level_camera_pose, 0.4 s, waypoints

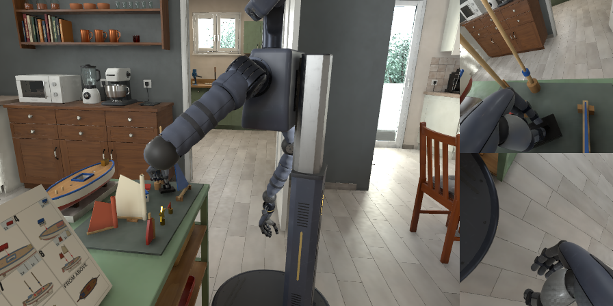R 240 870 1493, 58 81 -7, -74 56 37, 31, tips 15 24 124, 21 70 125, 4 70 125, -12 70 122, -28 73 110. L -261 490 1231, 23 97 12, 47 0 -88, 0, tips 15 -38 124, 16 -56 125, 6 -44 69, -9 -40 61, -21 -39 56. Base. Camera 1286, 0 27 96, 100 -1 0
R560717623558581493426556537031t500500500i500500500m500500500r500500500l500500500 L435623558523597512547500412000t500500500i500500500m500500500r500500500l500500500 B500500500

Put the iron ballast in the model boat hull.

Rr500501500 L435616557522597512547500412000t502488496i502510497m500500496r500499496l500500497
